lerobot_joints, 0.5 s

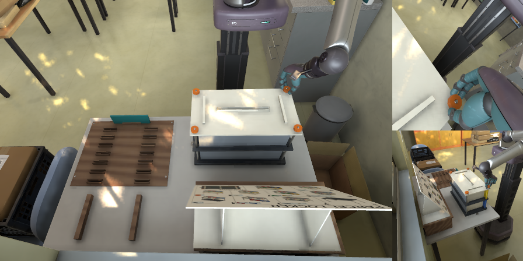R joints -76 80 -61 98 59 89 144, 337 180 253, 0 0 -100, -91 -41 0, 20, tips 14 28 124, 24 62 125, 6 64 125, -10 43 56, -22 42 51. Torso joints 926. Base. Camera 999 -123 917, -57 -6 -82, -3 100 -6
{"j1.pos": -75.7, "j2.pos": 79.9, "j3.pos": -60.8, "j4.pos": 98.4, "j5.pos": 59.1, "j6.pos": 89.2, "j7.pos": 144.5, "grip.pos": 21, "thumb_x.pos": 13.8, "thumb_y.pos": 28.0, "thumb_z.pos": 124.0, "index_x.pos": 24.4, "index_y.pos": 62.3, "index_z.pos": 124.9, "middle_x.pos": 6.4, "middle_y.pos": 64.2, "middle_z.pos": 124.7, "ring_x.pos": -9.9, "ring_y.pos": 43.0, "ring_z.pos": 56.0, "little_x.pos": -21.9, "little_y.pos": 42.1, "little_z.pos": 50.7, "t1.pos": 925.5, "forward.pos": 0.0, "left.pos": 0.0, "turn_left.pos": 0.0}

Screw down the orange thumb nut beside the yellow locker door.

{"j1.pos": -86.9, "j2.pos": 79.9, "j3.pos": -61.2, "j4.pos": 102.2, "j5.pos": 49.1, "j6.pos": 75.5, "j7.pos": 121.5, "grip.pos": 32, "thumb_x.pos": 13.1, "thumb_y.pos": 23.2, "thumb_z.pos": 124.3, "index_x.pos": 24.4, "index_y.pos": 67.8, "index_z.pos": 125.1, "middle_x.pos": 6.3, "middle_y.pos": 69.4, "middle_z.pos": 124.8, "ring_x.pos": -10.0, "ring_y.pos": 43.2, "ring_z.pos": 56.0, "little_x.pos": -21.5, "little_y.pos": 42.1, "little_z.pos": 50.7, "t1.pos": 925.7, "forward.pos": 0.0, "left.pos": 0.0, "turn_left.pos": 0.0}
